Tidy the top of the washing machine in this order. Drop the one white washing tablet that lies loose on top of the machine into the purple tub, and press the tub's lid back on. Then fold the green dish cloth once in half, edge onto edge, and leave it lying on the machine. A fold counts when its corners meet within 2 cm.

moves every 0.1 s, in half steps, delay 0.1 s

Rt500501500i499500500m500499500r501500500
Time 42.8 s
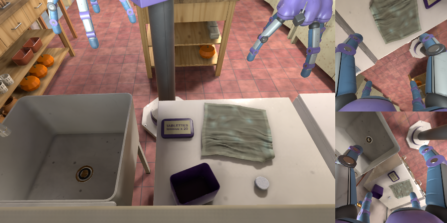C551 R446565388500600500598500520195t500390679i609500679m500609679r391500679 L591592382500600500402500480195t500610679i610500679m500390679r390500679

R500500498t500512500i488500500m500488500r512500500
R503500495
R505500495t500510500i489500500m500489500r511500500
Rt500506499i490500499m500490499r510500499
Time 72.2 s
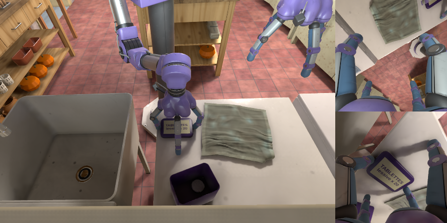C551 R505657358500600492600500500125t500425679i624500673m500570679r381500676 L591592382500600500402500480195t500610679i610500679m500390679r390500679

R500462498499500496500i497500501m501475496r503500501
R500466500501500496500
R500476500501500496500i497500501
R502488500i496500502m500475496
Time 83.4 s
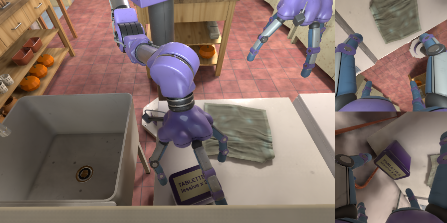C551 R513622299515589457594500534148t500416679i646500657m500584679r354500658 L591592382500600500402500480195t500610679i610500679m500390679r390500679

R506498518502504498500t500506500m500494500 L516500503
R513496534505508497500t500512500m500488500 L529500506498494498500
R518496547507512495500m500488500 L539500509498490498500
R524494559509516496500t500508500m500488500 L551500511499488496500
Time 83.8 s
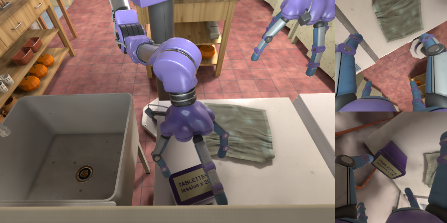C551 R515622304515590459595498530132t500424679i646500657m500576679r354500658 L596592383501600499403501476195t500610679i610500679m500390679r390500679

R527494565509518496500t500504500m500488500 L563500514497488495500
R528492568510518494500t500503500m500488500 L569500519497486495500
R530494570511518494500t500511500m500488500 L573500522497484495500
R528494570511520496500t500512500m500488500 L577498523497482493500
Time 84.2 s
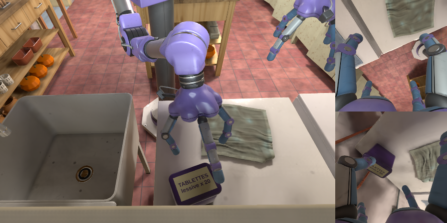C551 R520621318514591462598492517113t500430679i646500657m500563679r354500658 L609592386504600498406503467195t500610679i610500679m500390679r390500679

R530494568511520494500t500512500m500488500 L578498525497482493500
R529500566513522495500t500512500m500488500 L576498527497484493500
R525506563515526495500t500512500m500488500 L572498526497484493500
R526512561515530495500t500512500m500488500 L568496527497486493500
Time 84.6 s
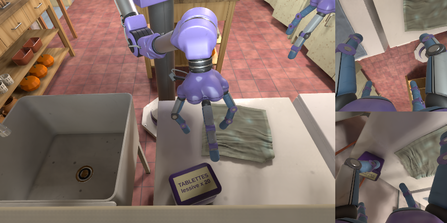C551 R526620332512594467599488501083t500446679i646500657m500549679r354500658 L625591392509600497411507456195t500610679i610500679m500390679r390500679

R524514559517532496500t500512500m500487500 L562496526497486493500
R524516557517534496500t500512500m500494500 L554496524499488494500
R525518555517534496500t500505500m500495500 L545498520499490496500
R522518556515534495500t500505500 L530498515498494498500
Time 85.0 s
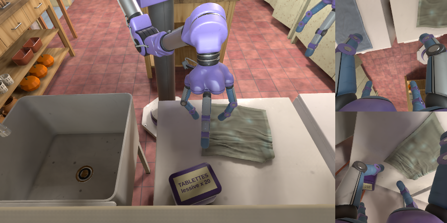C551 R531623344509596475596485476056t500461679i646500657m500537679r354500658 L638591397513599497416509447195t500610679i610500679m500390679r390500679

R522516556515534495500t500503499i500500501m500494498 L519498508498496498500
R524518557513536495500t500509496i497500503m500485494r504500504 L509498504500498498500
R522520556511536494500t500503499i500500501m500495498r501500500
R522520558510534494500t500500501m500503501r499500499
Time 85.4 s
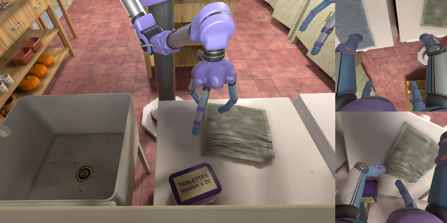C551 R535627356507598482586485451041t500467677i645500659m500528676r356500659 L641590399514599497417510445195t500610679i610500679m500390679r390500679

R522522558508534493500
R523530554509532496500
R522540550511528498500m500503501
R521548546514524503500
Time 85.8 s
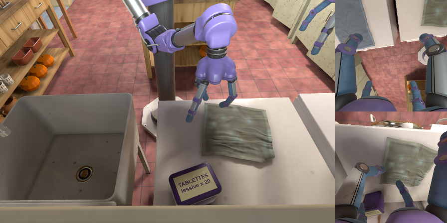C551 R540632368508599486571485431048t500466679i646500658m500534678r354500657 L641590399514599497417510445195t500610679i610500679m500390679r390500679

R519554545515520505500
R516550538513518505500
R513546534511516505500
R509534523509510504500
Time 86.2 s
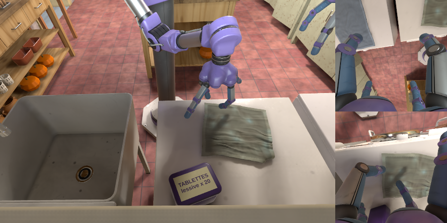C551 R543643377503600495560494420049t500466679i646500658m500535678r354500657 L641590399514599497417510445195t500610679i610500679m500390679r390500679

R507520514505506503500
R503508507504504501500
hold
hold
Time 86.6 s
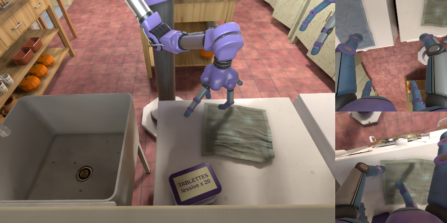C551 R544647380501600499556499417049t500466679i646500658m500535678r354500657 L641590399514599497417510445195t500610679i610500679m500390679r390500679

hold
hold
R500506498
R500516498
R500528498
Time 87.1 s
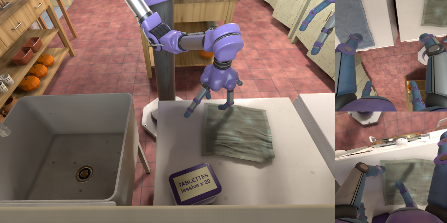C551 R544647380501600499556499417049t500466679i646500658m500535678r354500657 L641590399514599497417510445195t500610679i610500679m500390679r390500679

R498534498502498502500
R498534500
R500530500
R500522500
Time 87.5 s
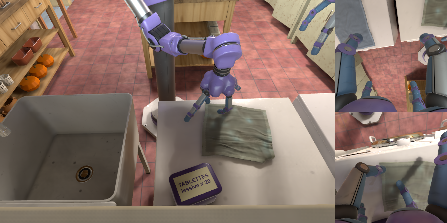C551 R544654380500600500557500418049t500466679i646500658m500535678r354500657 L641590399514599497417510445195t500610679i610500679m500390679r390500679

R500514500
R498508500
hold
R500500500
